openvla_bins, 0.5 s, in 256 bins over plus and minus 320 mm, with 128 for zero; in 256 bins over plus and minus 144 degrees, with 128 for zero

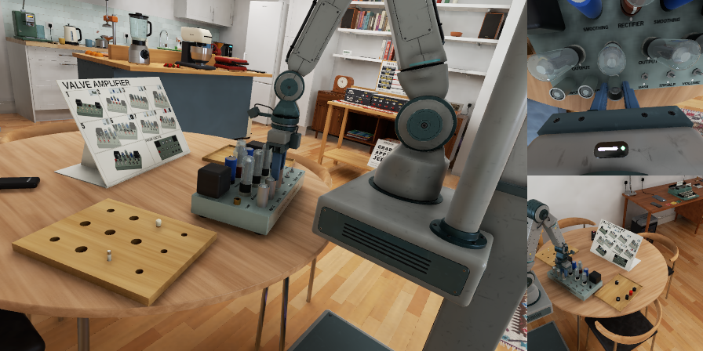R 36 -6 845, -12 93 36, 34 -30 89, 26. Base. Camera 1128, 13 -93 -35

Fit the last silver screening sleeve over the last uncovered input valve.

127 132 129 128 128 128 38 128 128 128
